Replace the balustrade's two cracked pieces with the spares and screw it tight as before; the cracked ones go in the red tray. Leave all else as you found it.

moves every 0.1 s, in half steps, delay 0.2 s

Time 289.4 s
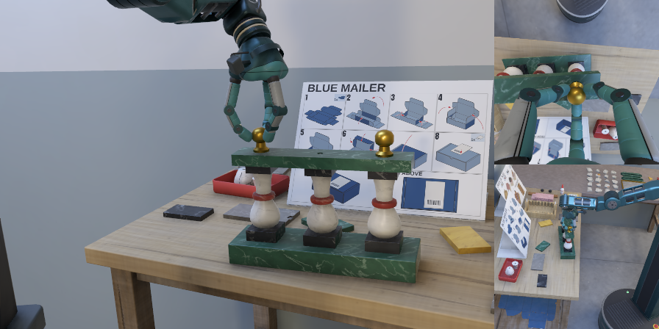C515 R501550487497600494442504582025t500479651i518510651m482511652e463484446

R499500498500422500500
R497500500500404500500
R497502500502390499500
R499500498502386499500
R500500497502384499500
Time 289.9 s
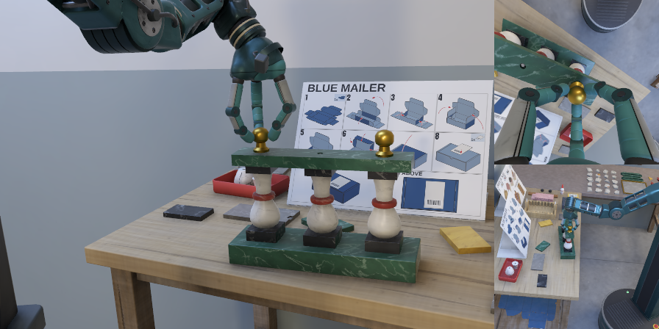C515 R501550487501600493406503535028t500478651i520511651m481511652e456501438

R499500498502382499500
R499500498502394499500
R502500499502438499500
R503500500500480500500t500501499
hold
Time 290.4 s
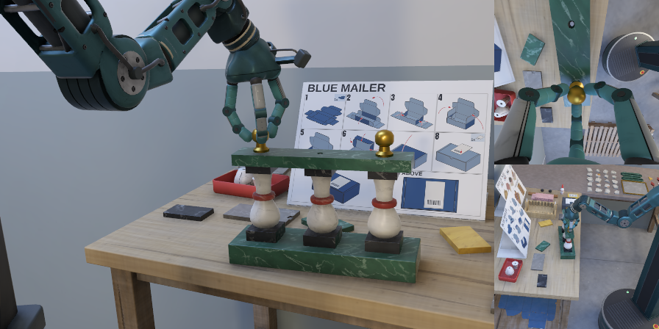C515 R501550487507600497424503435028t500477651i520511651m481511652e453516423

R500500500500500500500i498499499
hold
hold
Rt500499502i502501501m499501501
R500500500500508500500t500498501i499499500m502499499
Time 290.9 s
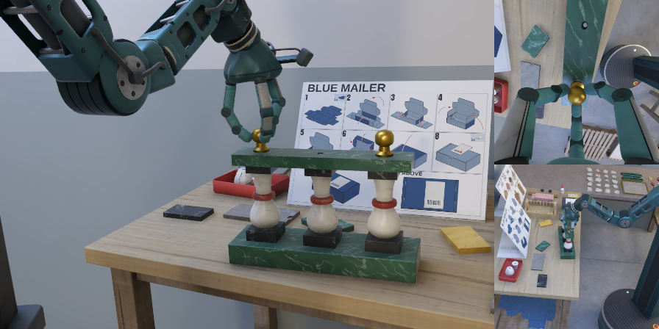C515 R501550487507600498430504429028t500478651i519511651m480511652e454517421

R500502500498548501500t500504499i493496498m508495497
R500502500498592501500t500509496i487493494m514492493
R500500503500612500500t500510496i486492493m515491493
R501500502500616500500
R501500502500618500500i488493494
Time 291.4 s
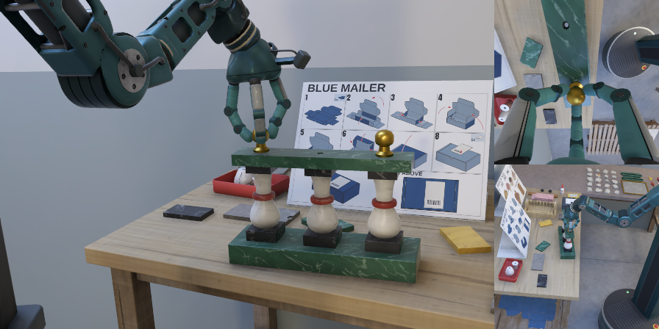C515 R501550486505600496410503457025t500478651i517510651m482511651e453514426

R503500500497614500500
R503500500497598500500
R503500500498582501500
R503500500498574501500t500507497i490494495m512493494
R502498499498550501500t500503499i496497498m505497498
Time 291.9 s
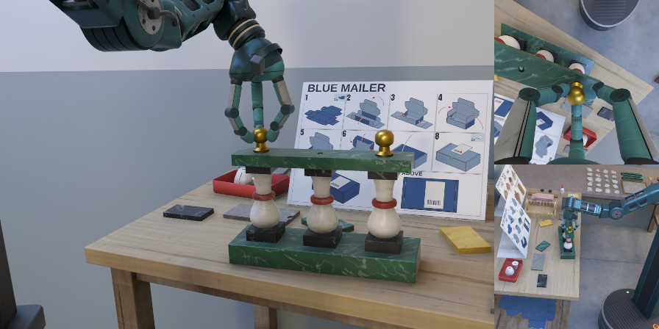C515 R501550487500600493417504556024t500479651i517510651m482510651e458497441

R502498499501518502500t500499500i501500500m499500500
R502500499501478502500
R500500497500444500500
R499500498500428500500
R497500500500412500500
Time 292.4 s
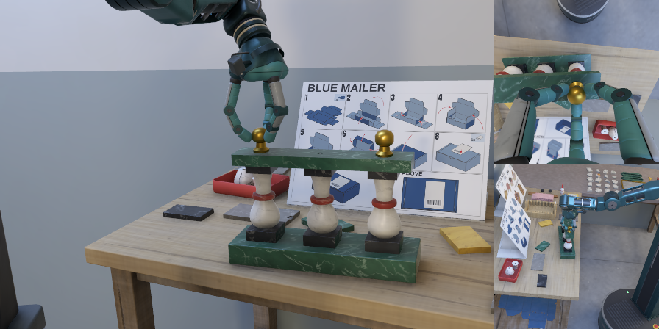C515 R501550487498600494437504578028t500477651i520511652m481511651e462487445

R497502500500396500500t500501500
R499502498500386500500i498499499
R499500498500384500500i498499499
R500500497502384499500i498499499
R500500497502384499500t500498501i501500501m499501501
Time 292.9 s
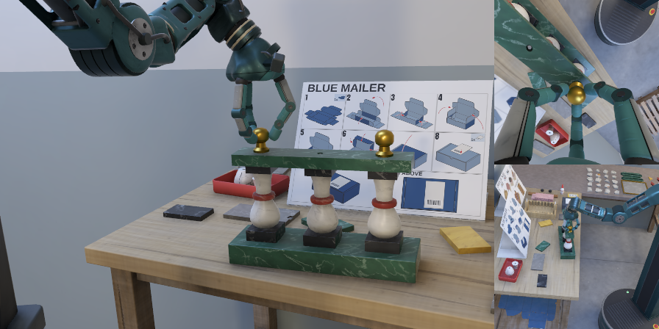C515 R501550487503600493400503502028t500477651i519511651m481511651e454508432

R502498499502418499500t500503499i496497499m505497498
R501500502502466499500t500508497i490494496m512493495
R500502500501526502500t500511495i486492493m515491492
R500502500500580503500t500506498i491495496m510494496
R501502502498610501500
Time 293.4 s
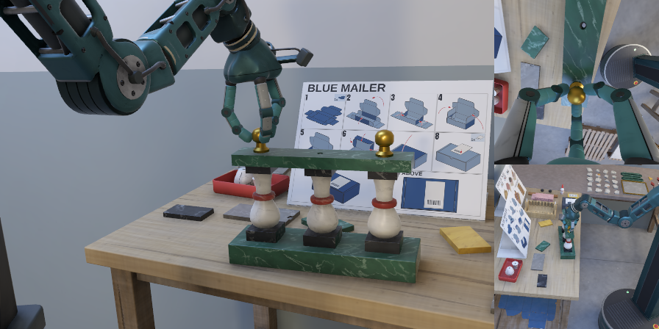C515 R501550487507600498430504429026t500479651i518511651m481511652e453517422

R501500502498618501500t500506498i491495496m511494495
R500502500498618501500t500508497i489494495m512493494
R500502500497616500500t500509496i487493493m514492493
R500502500497604500500
R502500499499588498500
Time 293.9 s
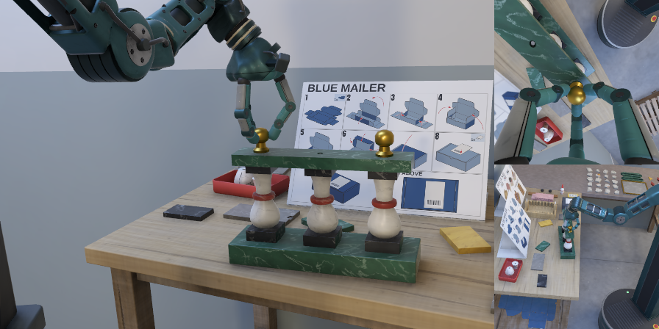C515 R501550487502600494401502515025t500479651i518510651m482510651e455506434

R502500499500576500500
R502500499498556501500t500504498i493496497m507496497
R502500499498528501500t500500501i499500500m501500500
R500500500500490500500t500499500i501500500m499500500
R500500500500452500500
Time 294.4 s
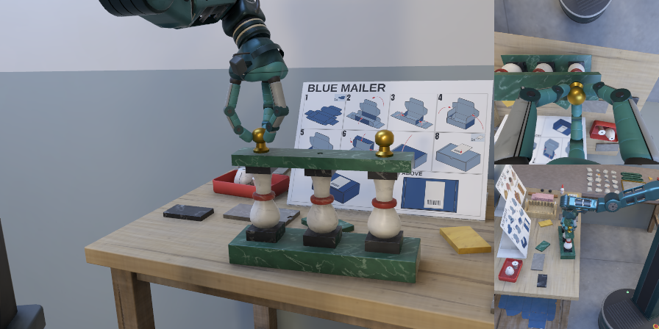C515 R501550487498600494437503578024t500479651i518510651m482510651e463485446

R499502498500432500500
R499502498500418500500
R497500500500400500500
R497500500502388499500
R499500498502384499500
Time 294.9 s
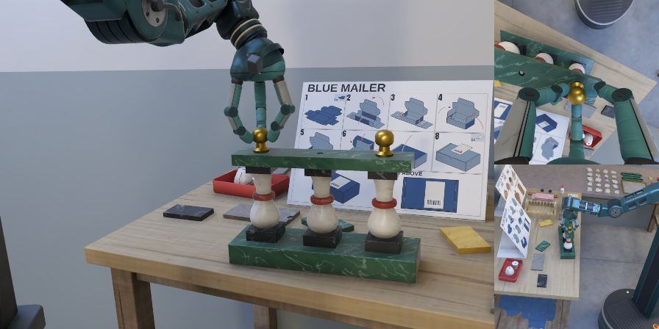C515 R501550487500600493412503548028t500478651i520511651m480511652e458498440

R500500497502382499500
R499500498502382499500i498499499
R502500499502406499500i497498499m503498499
R502500499502452499500t500506498i491495497m510494496
R500500500500508500500t500511496i486492493m515491492
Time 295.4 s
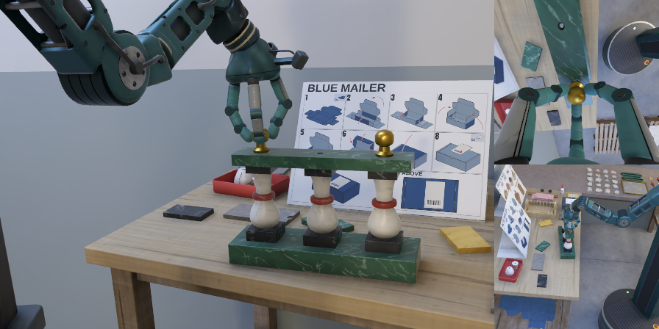C515 R501550487506600496416503445028t500477651i519511651m481511652e453515424

R501500502498566501500
R501500502498604501500m514492493
R501500502500616500500t500509496
R501500502500618500500
R501500502498618501500
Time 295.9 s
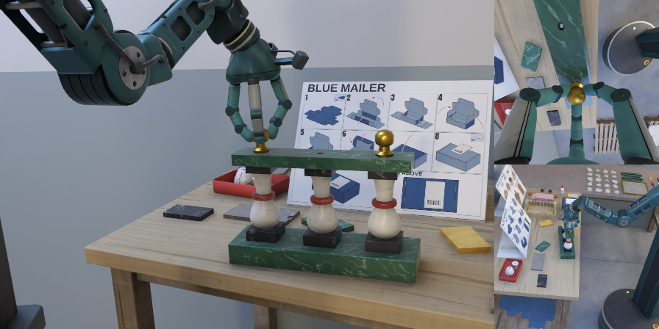C515 R501550486505600495406503465024t500479651i518510651m482510651e453513427

R502500499497610500500
R502500499497592500500
R502500499498578501500
R502500499498566501500t500506498i491495496m510494496
R502500499498538501500t500502499i497498499m503498499
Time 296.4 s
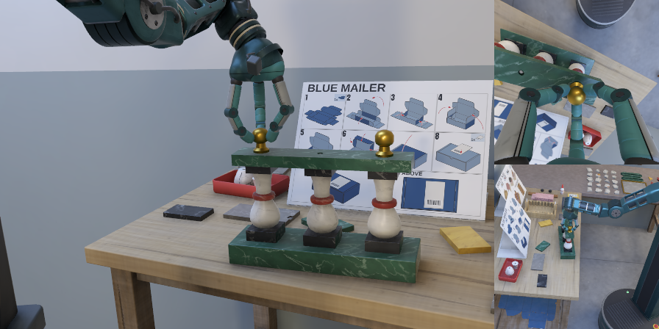C515 R501550487499600493421503561024t500479651i518510651m482510651e459495442

R502500499500506500500t500499500i501500500m499500500
R500500500500468500500
R499500498500440500500
R499500498500426500500
R499502498500410500500
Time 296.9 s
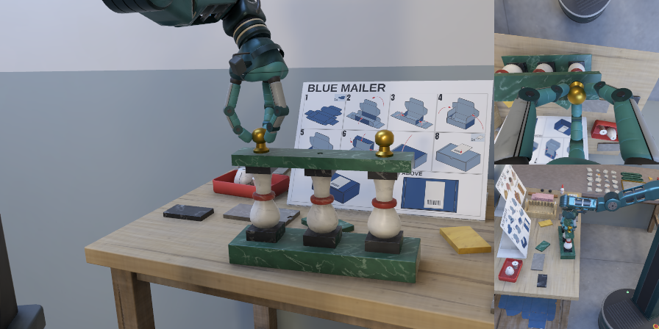C515 R501550487498600494435504575028t500477651i520511651m481511651e461488445

R499502498500394500500
R499500498500386500500i498499499
R499500498502384499500
R499500498502384499500i498499499
R500500497502388499500t500498501i500500501
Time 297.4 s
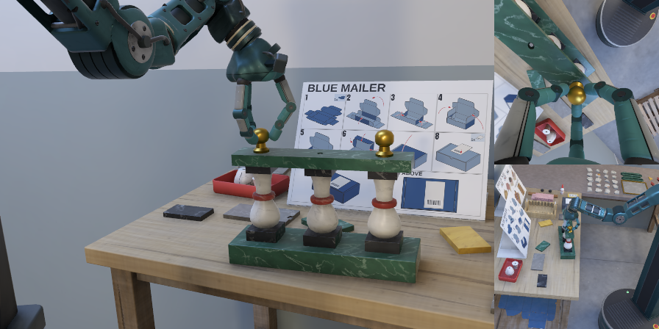C515 R501551487503600494400503497028t500478651i520511651m481511651e454509432

R502498499502426499500t500504499i495497498m506496498
R500500500502478499500t500509497i489493495m512493495
R500502500500540500500m513493494
R500502500498590501500t500505498i492495497m509495496
R501502502498612501500
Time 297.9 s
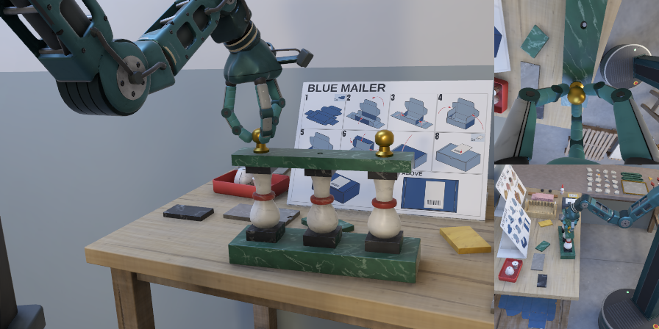C515 R501550487507600498429504429026t500479651i518511651m482511651e453517421

R501502502498616501500t500506497i491495496m511494495
R502502499498618501500t500508497i489494495m512493494
R502502499498616501500t500509496i487493493m514492493
R502500499499600498500
R502500499499582498500
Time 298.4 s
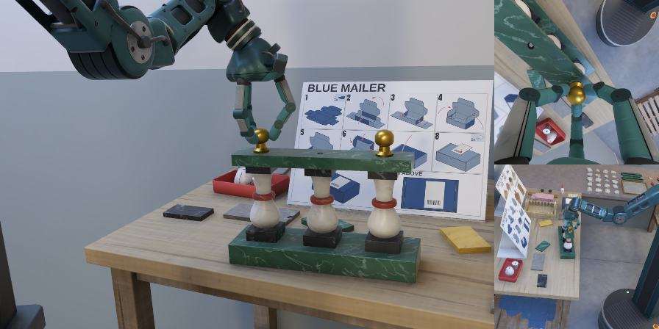C515 R501550487501600494402503519025t500479651i518510651m482510651e455505435

R500500500498574501500
R502500499498554501500
hold
hold
R499500498
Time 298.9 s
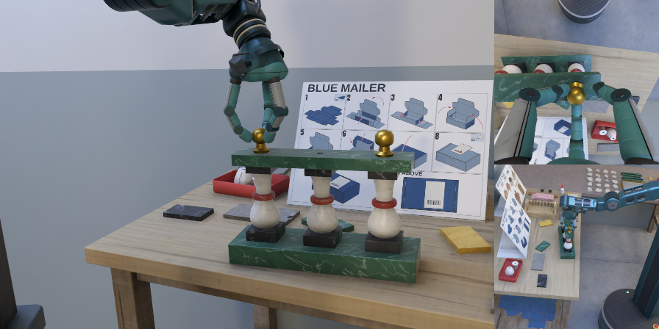C515 R501550487497600494439503579024t500479651i518510651m482510651e463484446

hold
hold
Ri488494494m513493493
Rt500504498i494497497m507496497
R500500500500496500500t500499500i500500501m500500501
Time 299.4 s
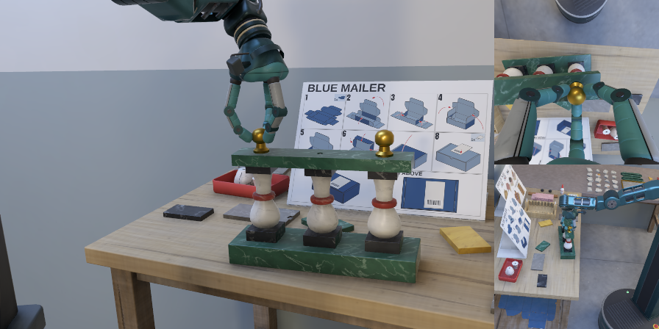C515 R501551487497600493442504582024t500479651i518510651m482510651e463483446

R500500500500470500500i501500500m499500500
R500500500500442500500
R499502498500430500500
R499500498502414499500
R497500500502394499500
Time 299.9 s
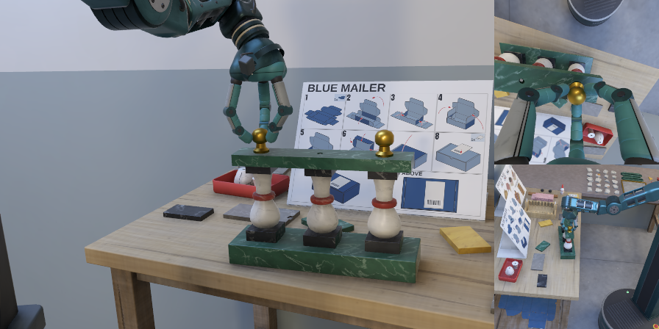C515 R501550487499600493422503562028t500478651i520511651m481511652e460492443

R499500498502386499500m501499500
R499500498500384500500i498499500
R499500498502382499500i498499499
R500500500502386499500t500497501i502501501m499501501
R502500499502422499500t500502500i497498499m504498499
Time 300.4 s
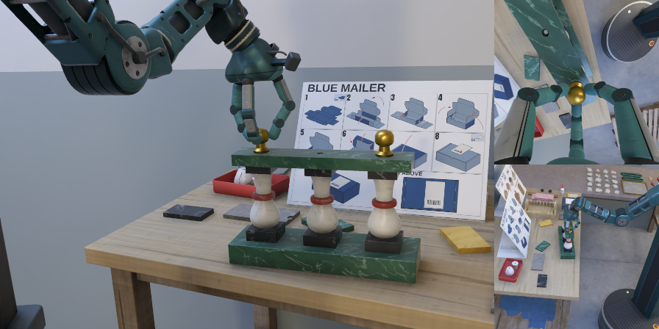C515 R501551487505600495406503467028t500477651i519511651m481511652e453511429

R502500499502472499500t500507498i490494496m511494495
R500500500500534500500t500512496i485491493m516491492
R501500502498586501500t500506498i491495496m511494495
R501500502498612501500
R501500502500618500500t500507497i490494495m511493494
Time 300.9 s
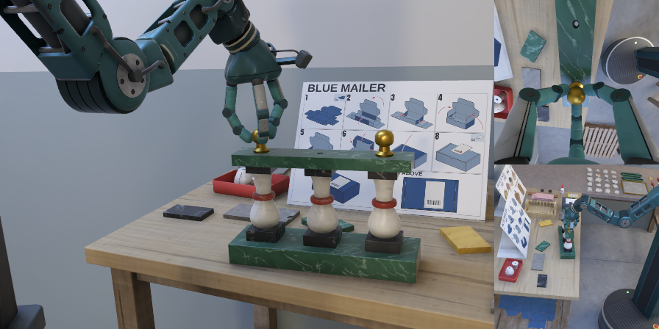C515 R501551486506600497417503444025t500479651i518510651m482510651e453516423

R503500500500618500500t500509496i488493494m513493493
R503500500497616500500
R502500499497604500500
R502500499499586498500
R502500499500576500500
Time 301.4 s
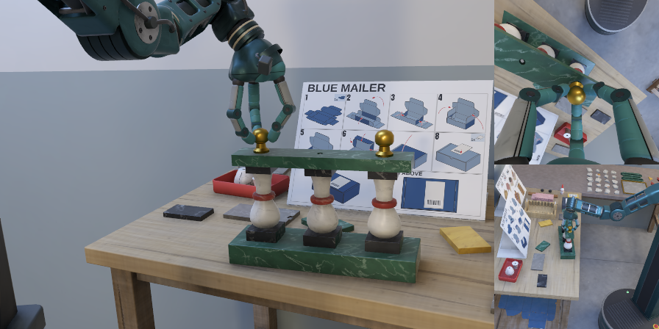C515 R501551487500600493411503546024t500478651i518510651m483510651e456501438

R500498497500556503500
R500498497498526501500
hold
hold
Rt500507497i491494495m508495496
